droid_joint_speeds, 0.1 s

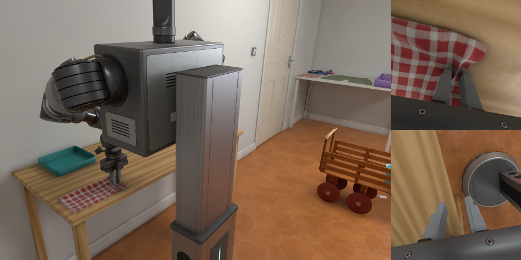R joints 104 47 -148 144 -46 -29 81, 284 -318 163, 0 6 -100, -100 3 0, 30. L joints 69 -13 -116 73 -63 -13 -6, 407 -61 14, 1 -1 -100, -4 -100 1, 16. Torso joints 840. Base. Camera -520 623 692, 55 -76 -36, -80 -60 3

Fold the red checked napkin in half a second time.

[0.00, -0.01, 0.00, 0.00, 0.00, 0.00, 0.01, 0.73, 0.02, 0.03, 0.02, 0.05, 0.00, 0.00, 0.00, 0.90, 0.000, 0.000, 0.000, 0.00]
